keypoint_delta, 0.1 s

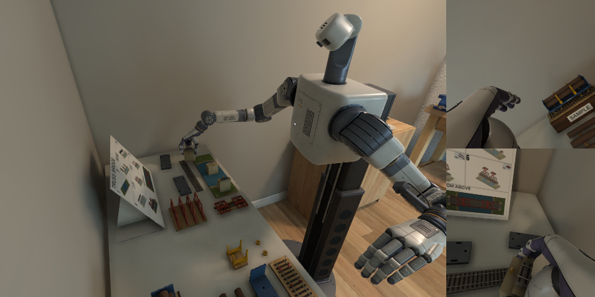R -185 692 1127, 0 94 -34, -100 2 7, 51, tips 15 13 124, 24 79 125, 6 79 125, -10 42 56, -22 42 51. L 313 450 290, -53 82 -24, 74 58 34, 96, tips 15 12 123, 21 -106 124, 4 -106 125, -13 -107 122, -28 -104 102. Base. Camera 778, 0 51 86, 100 -1 0

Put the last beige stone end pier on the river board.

R514501520501497503531498483t502522496i499488498m500489497r500500500l501499501 L500500500 B500500500
